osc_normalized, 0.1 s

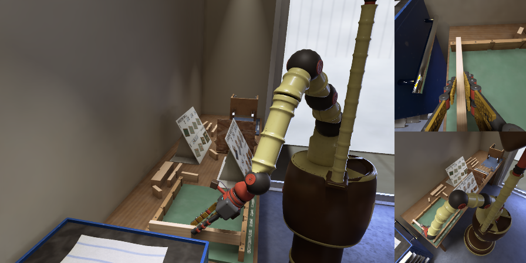R 381 625 894, 66 16 -74, 24 -97 1, 18. Base. Camera 5 1373 1506, 44 -85 -30, -89 -46 2

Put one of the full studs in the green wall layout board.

[0.000, -0.007, -0.007, 0.003, -0.006, 0.004, 0.87, 0.000, 0.000, 0.000]
